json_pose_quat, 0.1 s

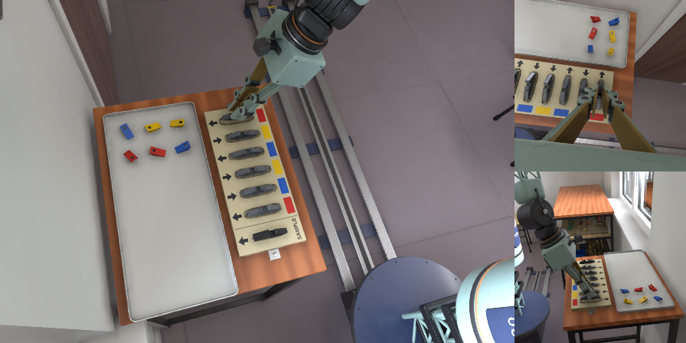R 547 -625 63, 42 0 -91, -1 -100 0, 10. Base. Camera 729 -169 805, -22 -36 -91, -96 26 13
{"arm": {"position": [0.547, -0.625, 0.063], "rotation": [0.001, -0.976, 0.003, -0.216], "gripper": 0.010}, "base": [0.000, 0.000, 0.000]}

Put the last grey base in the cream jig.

{"arm": {"position": [0.548, -0.625, 0.057], "gripper": 0.000}}
